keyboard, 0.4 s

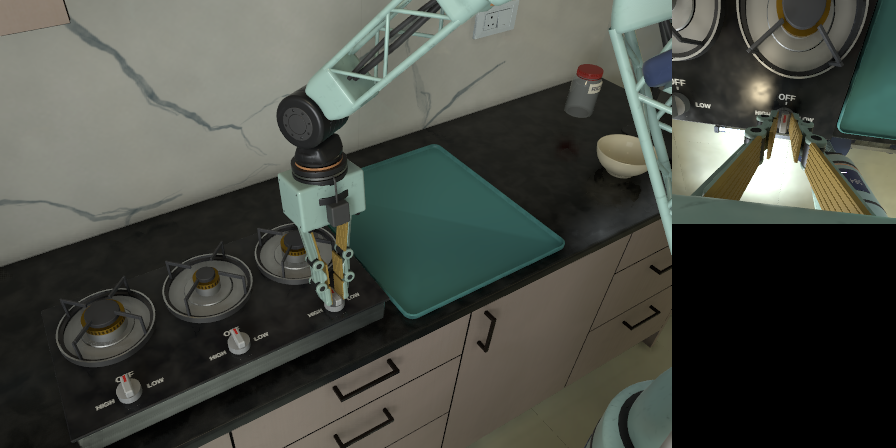R -11 763 716, 8 99 -13, 87 0 50, 21. Camera 1737, 0 65 76, 100 1 0

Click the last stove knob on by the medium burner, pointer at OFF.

> d1 r8 w1 z7
